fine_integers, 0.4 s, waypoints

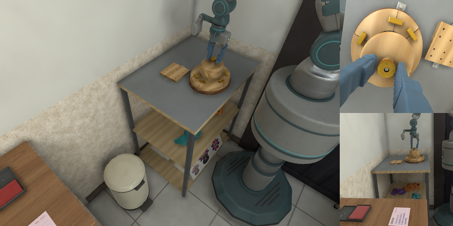R 457 111 137, 9 2 -100, 96 26 9, 35. Base. Camera -133 792 705, 54 -39 -75, -59 -81 0
45704,11066,13706,18761,24483,1062,3498,0,0,0

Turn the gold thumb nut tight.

44725,12146,13677,5968,30648,1383,3498,4,-7,0
